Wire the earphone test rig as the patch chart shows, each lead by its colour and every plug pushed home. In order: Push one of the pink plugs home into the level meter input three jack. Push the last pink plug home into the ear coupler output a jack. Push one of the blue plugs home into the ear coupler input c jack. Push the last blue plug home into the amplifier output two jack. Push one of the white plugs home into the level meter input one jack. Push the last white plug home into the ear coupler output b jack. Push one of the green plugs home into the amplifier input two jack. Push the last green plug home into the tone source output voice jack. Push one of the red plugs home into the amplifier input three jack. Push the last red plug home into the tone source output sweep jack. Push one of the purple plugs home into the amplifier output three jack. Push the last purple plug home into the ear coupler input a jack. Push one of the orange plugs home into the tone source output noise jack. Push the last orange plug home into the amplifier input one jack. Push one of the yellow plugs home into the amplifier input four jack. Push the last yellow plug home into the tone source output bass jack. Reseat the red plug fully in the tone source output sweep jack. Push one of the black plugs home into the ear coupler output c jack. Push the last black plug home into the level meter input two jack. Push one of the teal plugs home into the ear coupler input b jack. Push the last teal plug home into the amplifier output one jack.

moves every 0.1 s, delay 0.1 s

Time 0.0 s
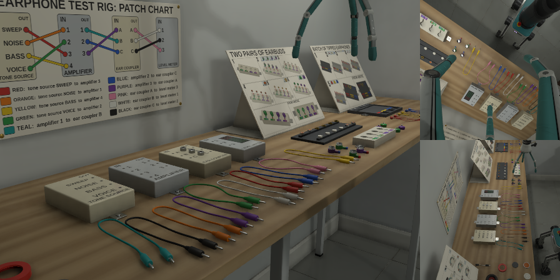C514 R571512487500600500440500420175t500404700i583548700m417548700e653454516

R500499498
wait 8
R502499498
R506499494t500506500i495497500m505497500
R512498490t500512500i490494500m510494500
R517498487t500512500i490494500m510494500
R518498486t500511500i491495500m509495500
R514499489t500511500i490495500m510495500
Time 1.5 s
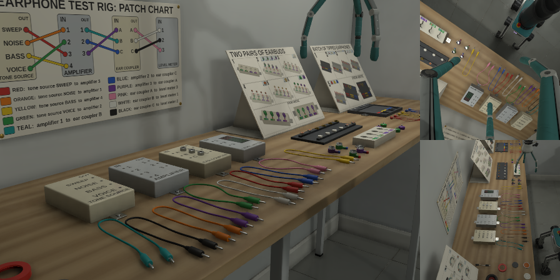C514 R573511485500600500440500420156t500416700i573542700m427542700e655455516

Rt500511500i491495500m509495500
R503499496t500511500i491495500m509495500
Rt500511500i491494500m509494500
Rt500511500i491494500m509494500
Rt500511500i490494500m510494500
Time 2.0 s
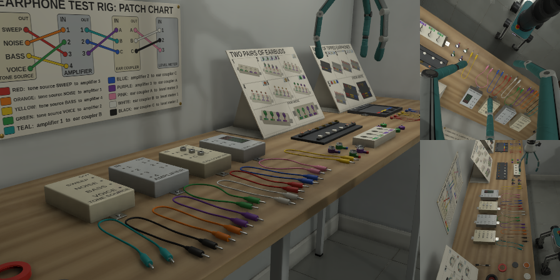C514 R577511483500600500440500420122t500434700i559534700m441534700e658455516

Rt500511500i490495500m510495500
Rt500511500i490495500m510495500
R500498498t500512500i490494500m510494500
R500498497t500512493i490494498m510494498
Rt500512482i490494488m510494488
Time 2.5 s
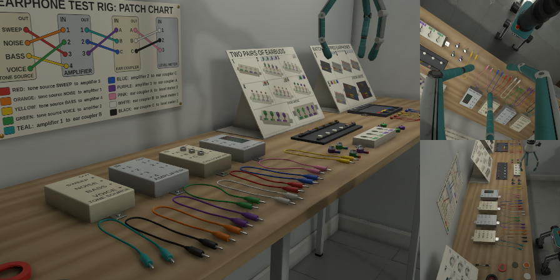C514 R577511483500600500440500420085t500452700i543525700m457525700e657455516

Rt500512470i490494477m510494477
Rt500511477i490494472m510494472
Rt500511488i491495481m509495481
Rt500510497i491495491m509495491
Rt500506499i492496498m508496498
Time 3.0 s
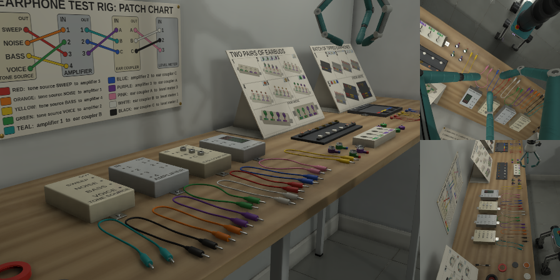C514 R577511482500600500440500420043t500473668i524514669m476514669e657455516

Rt500505500i495497500m505497500 B501502500
Rt500501500i499500500m501500500 B502510499
Rt500505498i495497498m505497498 B505522497
R498498495t500501500i498499500m502499500 B508536496
Rt500503498i496498498m504498498 B511547495
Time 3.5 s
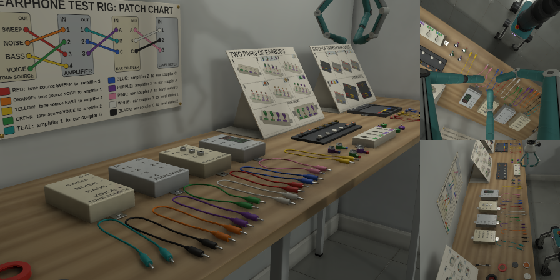C514 R574511480500600499440499420022t500483666i515509667m485509667e651454511

Rt500499501i501500501m499500501 B513555494
B514561494
B515564493
B516564493
B516562493
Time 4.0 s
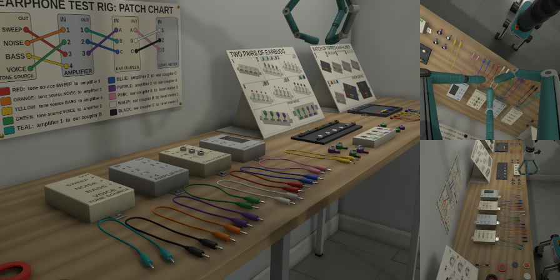C514 R553511462500600500438500421022t500482667i515509667m485509667e633454494

B514558494
B512552495
B510543496
B507532496
B504519498
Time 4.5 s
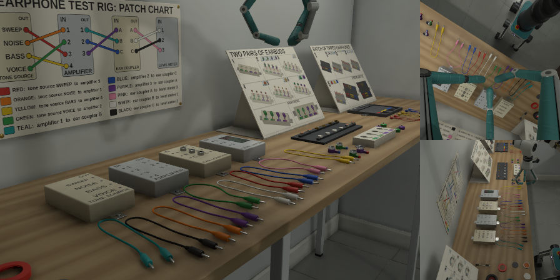C514 R532511445500600500437500423022t500482667i515509667m485509667e615455476

hold
hold
hold
hold
hold
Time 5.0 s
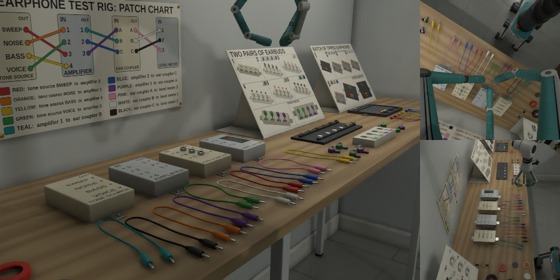C514 R530511443500600500436500423022t500482667i515509667m485509667e612455473

hold
hold
hold
hold
hold
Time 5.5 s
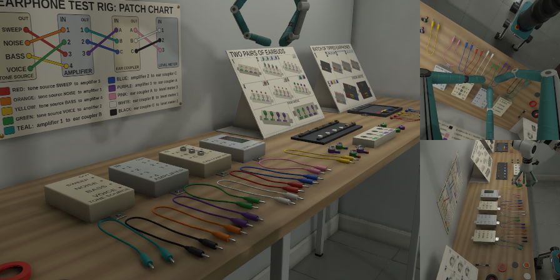C514 R529511443500600500437500423022t500482667i515509667m485509667e611455473

hold
R500499497499500500500
R500500494498499500500
R500502490495497500500
R501504485492496501500e505507503
R501505479489494501500e506509504
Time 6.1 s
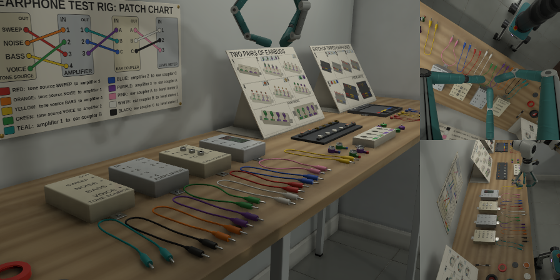C514 R529512441500600497438498422022t500482667i515509667m485509667e611455473

R501505474486494502500e507510504
R501504469482492502500e508512505
R500503465479492503500e509515506
R500500460476492504500e510518507
R499497457473492506500e513519507
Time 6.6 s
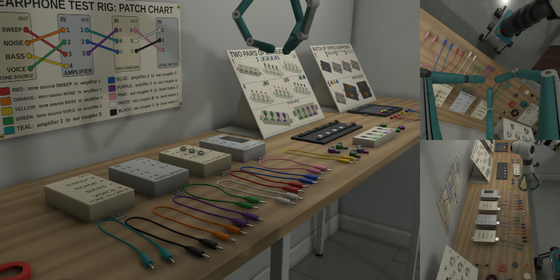C514 R529514429499597475446479419022t500482667i515509667m485509667e613458474

R497492455470493507500e514520507
R496487455468494509500e516522507
R493480457465496510500e516524507
R490474460463498512500e518526507
R485468467462502513500e518528506
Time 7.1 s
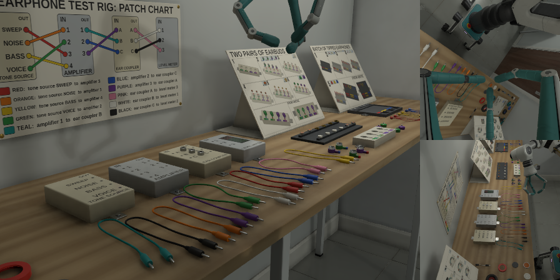C514 R527507408492575434458438434022t500482667i515509667m485509667e618467477

R481464475461506513500e521526505
R476460486460510513500e521529504
R471458498460515513500e524527504
R466460512461520511500e523528503
R462464526462524508500e526528501
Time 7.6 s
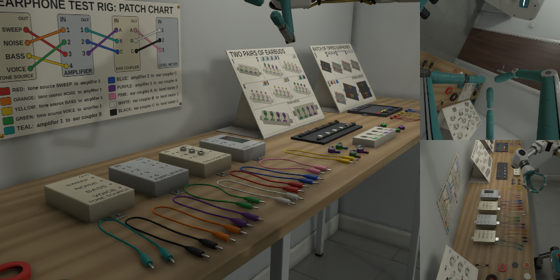C514 R516489401472530409466408480022t500482667i515509667m485509667e625476479

R459471540462528503500e525526500
R458480551462530497500e524523499
R460490560462531491500e524520498
R463502566462531484500e524519497
R467515569460530478500e524516496
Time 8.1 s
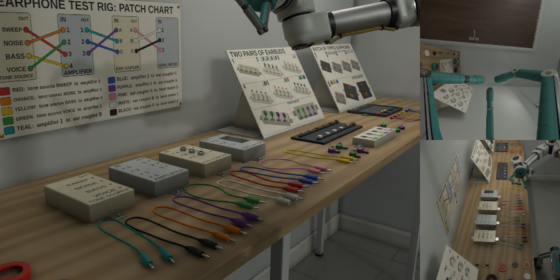C514 R498478422438488422467415540022t500482667i515509667m485509667e634484478

R472527568458528473500e524513495
R477540565456525470500e522510495
R483553559455522467500e520509495
R489566551454520464500e518507495
R496578540455518462500e517506495
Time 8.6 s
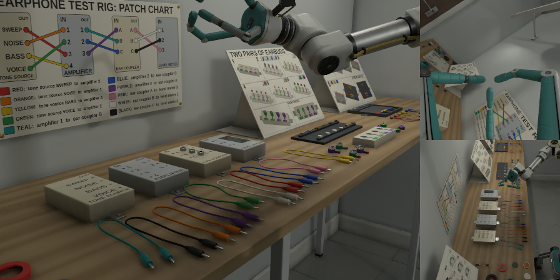C514 R487491448413482454463462585022t500482667i515509667m485509667e640488477

R503588527459516459500e517504495
R508594510468513456500e512503497
R512587496481507456500e506499498
R514572485495501459500e500494499
R516555482508495464500e494493501
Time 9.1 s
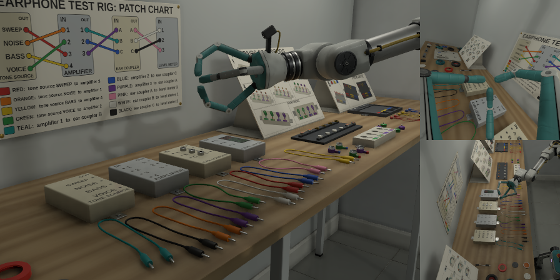C514 R488527457405517473477521595022t500482667i515509667m485509667e645489476

R517540482517490468500e490490503
R520529485522486471500e488489503
R523521490524484473500e487488503
R525514497524484475500e487489503
R529510500524483476500e487489503
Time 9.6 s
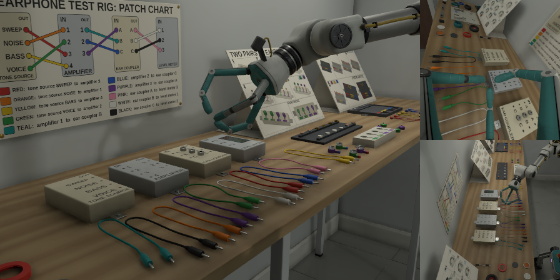C514 R497545453425559471470510595022t500482667i515509667m485509667e643486476

R531507504523484477500e488491503
R532501508522484478500e489491502
R534497508520484479500e490491502
R535493510519485480500e490491501
R534491510517485480500e490490502
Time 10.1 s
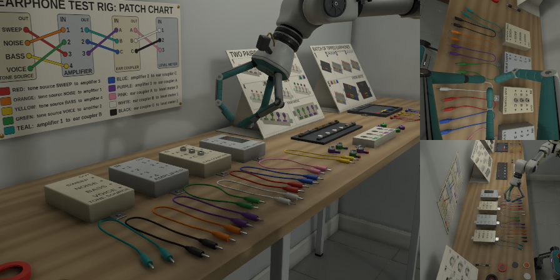C514 R511549456452585479451493587022t500482667i515509667m485509667e638482477

R533489511516486481500e490490501
R532487511514487482500e491491502
R530486511513489484500e492492501
R528485510511490485500e492494501
R525485509510491486500e494494500
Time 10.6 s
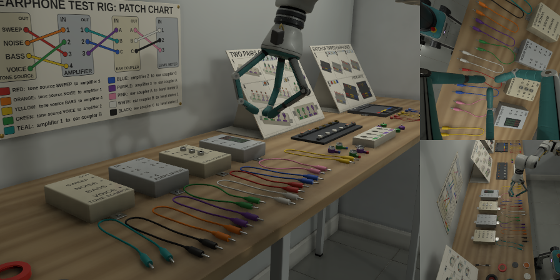C514 R525546461476597491434491575022t500482667i515509667m485509667e634478478

R523485508509492488500e495494500
R521486508508493489500e497496500
R517487506507494491500e498497500
R515489505505495492500e496497500
R511491503504496494500e498498500
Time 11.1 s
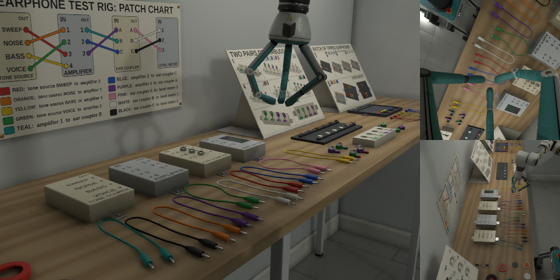C514 R535541466491600500426493567022t500482667i515509667m485509667e632476478

R508493502503497496500e500500500
hold
hold
R501498499500500499500
hold
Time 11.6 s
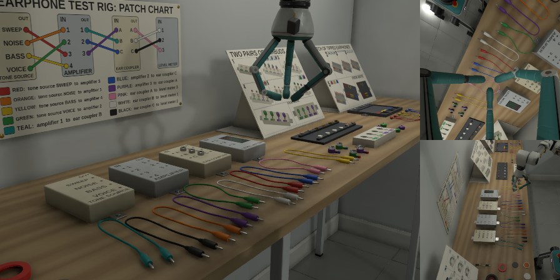C514 R538539467495600503423494564022t500482667i515509667m485509667e631475478

hold
R500499498
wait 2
R503502502500500499500
R506506505499501499500
R513513512498502497500
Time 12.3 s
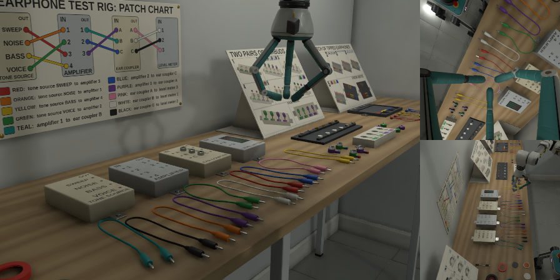C514 R538540467496600503423495564022t500482667i515509667m485509667e631475478

R519520519497502496500
R526528526495503494500
R530533531494503494500
R534537534494504493500
R535538536494504493500
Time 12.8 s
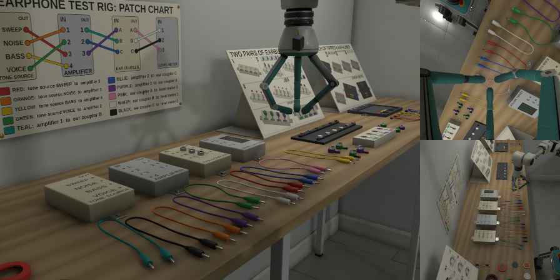C514 R547549476503600497426504567022t500482667i515509667m485509667e636480477

R535539536494504492500
R535539536494504492500e511511498
R532536533494503493500
R529531529495503494500
R522523521496502495500
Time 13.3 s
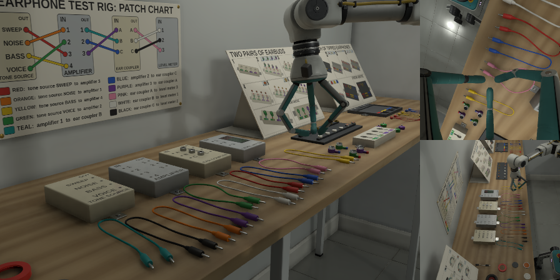C514 R561565490512598487430518569022t500482667i515509667m485509667e641486477

R516516515
R509508508499501498500
hold
hold
hold
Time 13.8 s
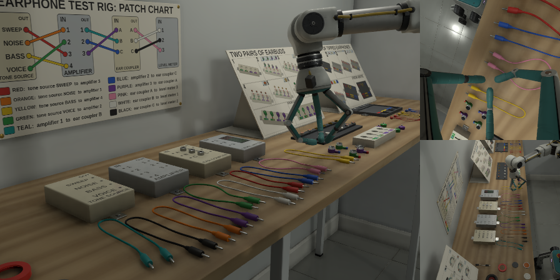C514 R566570495516597484432523570022t500482667i515509667m485509667e642488477

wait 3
R499498498
hold
hold
R499501497
R499505495500499500500
R499511490500498500500
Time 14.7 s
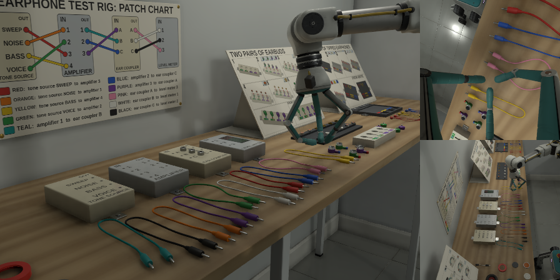C514 R566570494516597484432522570022t500482667i515509667m485509667e642488477

R499517487500497500500
R499522484500497500500
R499525483500497500500
R499524485500497500500
R499521488
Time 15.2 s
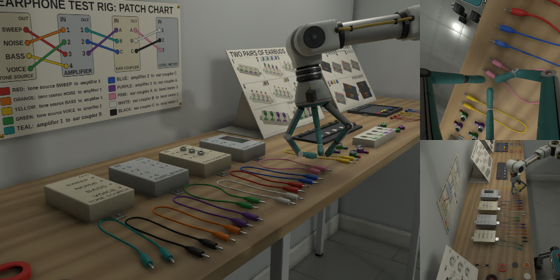C514 R565579489517597484429523567022t500482667i515509667m485509667e641490477

R499517493
R500513496
R500509498
R500506498
hold
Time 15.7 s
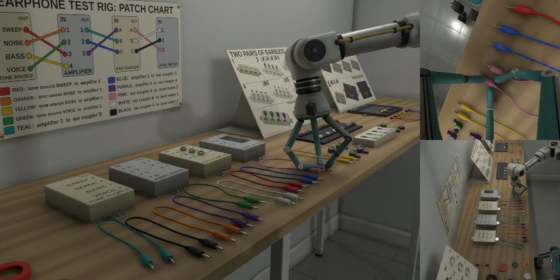C514 R565584488516597485429522566022t500482667i514508666m485509667e640492477

hold
hold
Rt500499501i501500502m501500500
Ri497498502m504498500
hold
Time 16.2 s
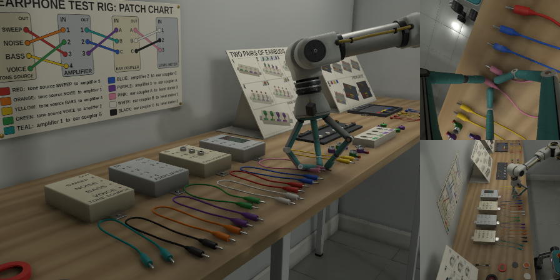C514 R565584488516597485429522567021t500482667i514508666m485509667e640492477

Ri497498502m504497500
Rt500499501i497498501m504497500
Rt500501500i499499499m502499499
Rt500504498i497498497m504498497
hold
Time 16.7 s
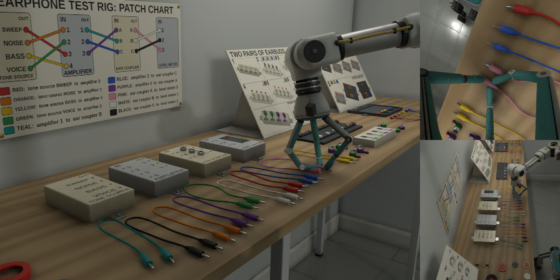C514 R565584488516597485429523566015t500482666i510506666m489506667e640492477

Rt500503500i497498499
hold
hold
R501500499
R501497499
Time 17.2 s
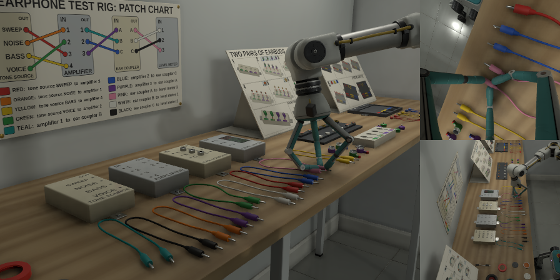C514 R565585487516597485429523566014t500482665i509505666m489506667e640492477

R501492499
R501485498501501500500
R501474496501503501500i497498498
R501462493502506501500t500502499i496498498m504498498e509489497
R501451490502510501500t500504498i494497497m506497497
